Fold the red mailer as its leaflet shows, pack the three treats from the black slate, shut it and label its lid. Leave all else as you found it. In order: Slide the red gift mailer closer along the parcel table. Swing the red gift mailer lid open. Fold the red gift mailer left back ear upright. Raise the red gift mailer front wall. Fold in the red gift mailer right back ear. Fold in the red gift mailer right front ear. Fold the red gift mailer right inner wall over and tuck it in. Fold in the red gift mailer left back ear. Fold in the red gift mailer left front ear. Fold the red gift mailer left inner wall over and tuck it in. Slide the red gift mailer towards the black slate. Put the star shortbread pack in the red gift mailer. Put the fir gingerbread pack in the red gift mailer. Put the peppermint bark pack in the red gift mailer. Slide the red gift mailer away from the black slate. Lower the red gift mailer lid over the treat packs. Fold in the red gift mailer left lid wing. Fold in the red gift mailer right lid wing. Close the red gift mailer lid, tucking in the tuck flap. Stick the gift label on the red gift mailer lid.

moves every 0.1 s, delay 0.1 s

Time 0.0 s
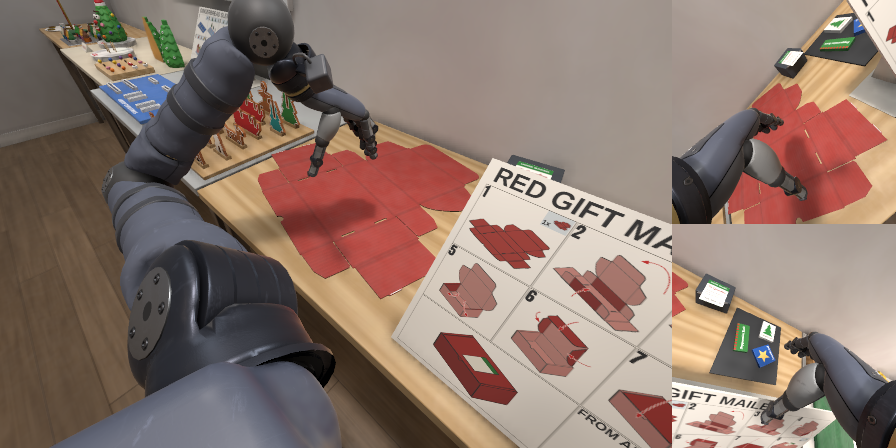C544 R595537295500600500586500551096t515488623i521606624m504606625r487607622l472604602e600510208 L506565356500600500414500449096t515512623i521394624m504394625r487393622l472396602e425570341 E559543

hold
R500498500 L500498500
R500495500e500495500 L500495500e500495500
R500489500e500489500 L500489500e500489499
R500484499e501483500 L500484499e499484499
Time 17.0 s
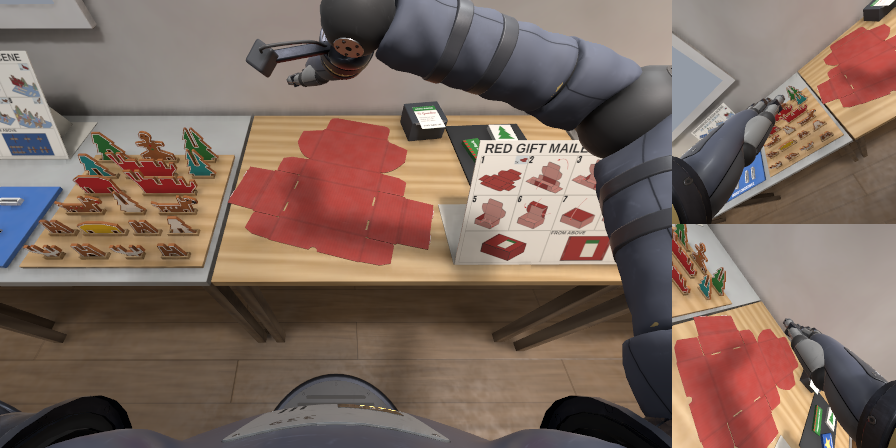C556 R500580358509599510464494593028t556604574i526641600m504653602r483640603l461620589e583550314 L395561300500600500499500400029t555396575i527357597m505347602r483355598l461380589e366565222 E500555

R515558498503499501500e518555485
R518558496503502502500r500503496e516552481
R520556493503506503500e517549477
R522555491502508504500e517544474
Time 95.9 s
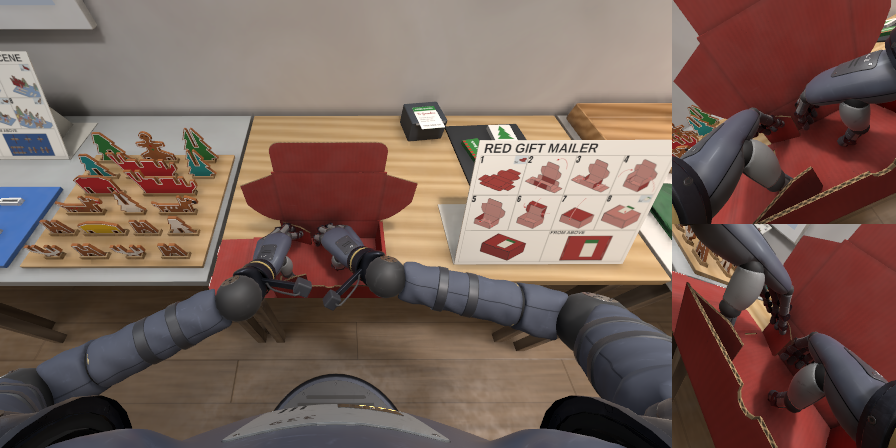C556 R497656333479593529446464576051t515514624i521580625m504580625r487580622l473583609e598610278 L479651329525592529498531405095t516508623i521398625m504397625r488397622l472398604e395614253 E500556

Li501493496
Li501493496
Rt500494500 Lt501500500i500493496
hold
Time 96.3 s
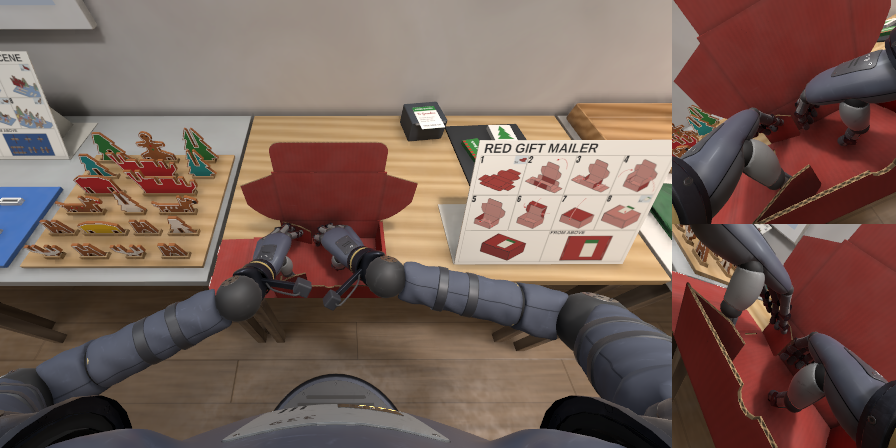C556 R497656333479593529446464576051t515514624i521580625m504580625r487580622l473583609e598610278 L479651329525592529498531405093t515504624i521395624m504397625r488397622l472398604e395614253 E500556

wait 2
Li501495497
Li501495497
Li501495497
Li501496497
Li500496497
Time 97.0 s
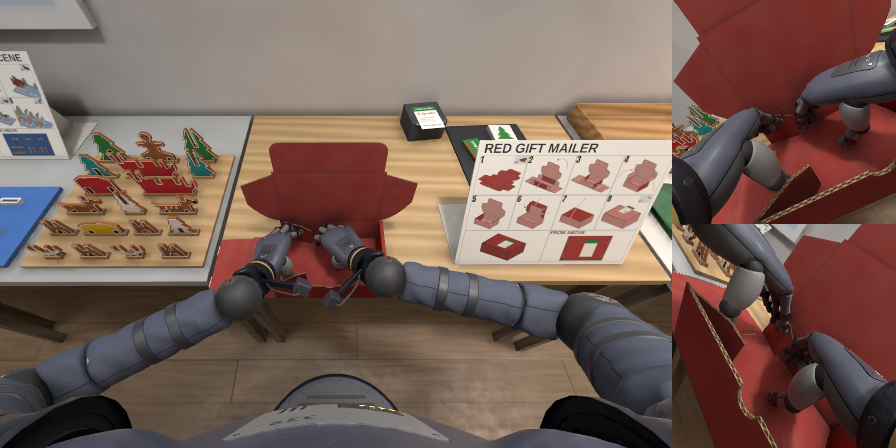C556 R497656333479593529446464576052t515514624i521580625m504580625r487580622l473583609e598610278 L479651329525592529498531405093t516504624i521393624m504397625r488397622l472398604e395614253 E500556

Rt499495501 Lt501500500i500496497
hold
L497501501
L480501503i501496497e483486498
Rt500494500 L461501504e469473493
L451500504t500501500
L453500502t499504500i500496497
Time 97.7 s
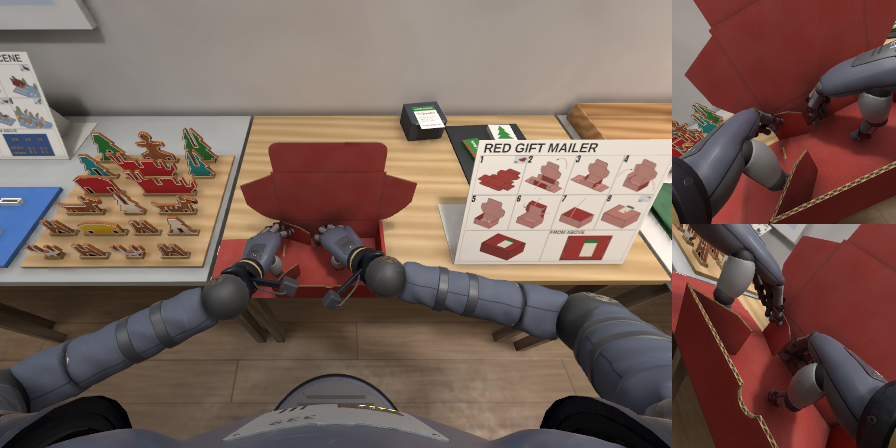C556 R497656333479593529446464576051t515514625i521580625m504580625r487580622l473583609e598610278 L471651330525592529498531405093t516504624i522394624m504397625r488397622l472398604e388608252 E500556

Rt500494500 L471500501t499504500i499502500
L490501501t499503500i499504501
hold
hold
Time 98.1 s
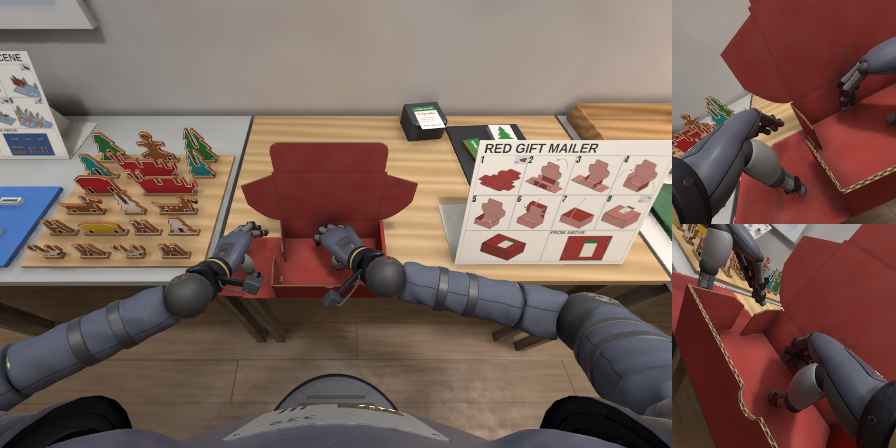C556 R497656333479593529446464576052t515514624i521580625m504580625r487580622l473583609e598610278 L458651330525592529498531405095t515508624i521399626m504397625r488397622l472398604e380599248 E500556

hold
hold
hold
L501501500
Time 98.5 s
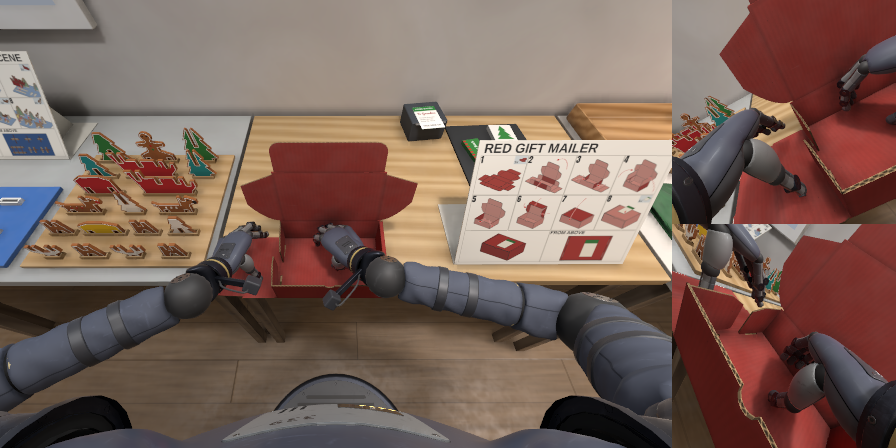C556 R497656333479593529446464576052t515514624i521580625m504580625r487580622l473583609e598610278 L458651330525592529498531405094t515509624i521402626m504397625r488397622l472398604e380599248 E500556

hold
hold
hold
L493499491499507502500
L486499481497515505500
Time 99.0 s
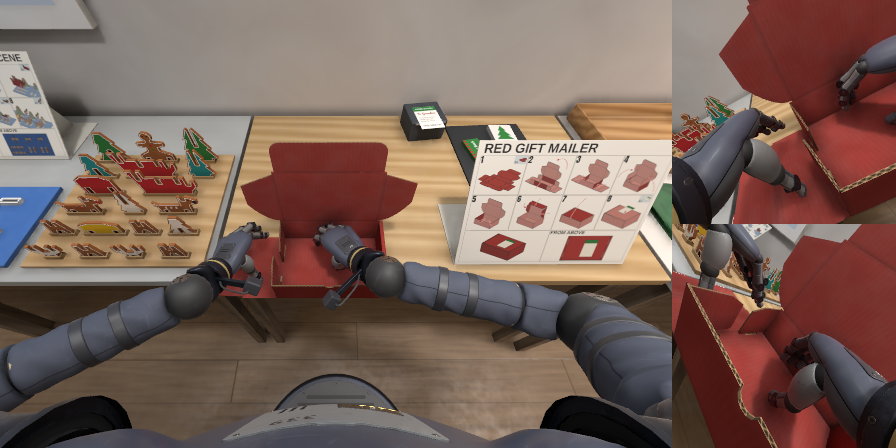C556 R497656333479593529446464576052t515514624i521580625m504580625r487580622l473583609e598610278 L458651330525592529498531405094t515509624i521402626m504397625r488397622l472398604e380599247 E500556

L482499477497518506500
L483498478497518505500
L484498479497518505500
L484498480497518505500
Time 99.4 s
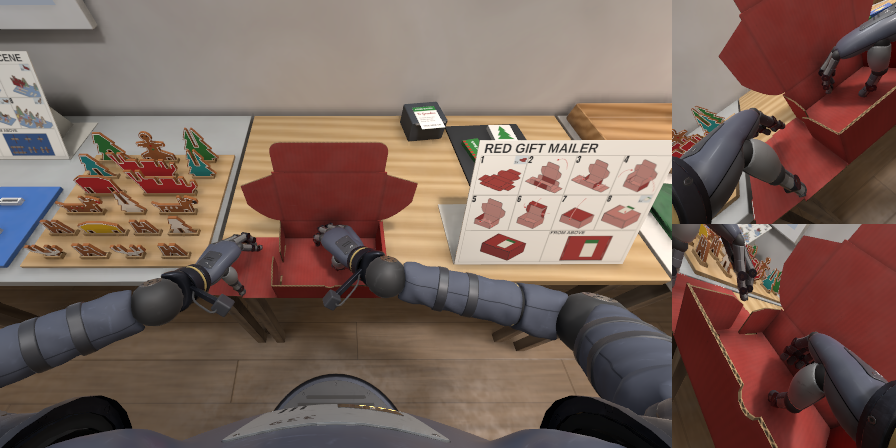C556 R497656333479593529446464576052t515514624i521580625m504580625r487580622l473583609e598610278 L452651321524595520473526407094t515508624i520402626m504397625r488397622l472398604e371584246 E500556

L485499481497518505500
L485499483498518504500
L485501487502517501500
L486503490505515497500
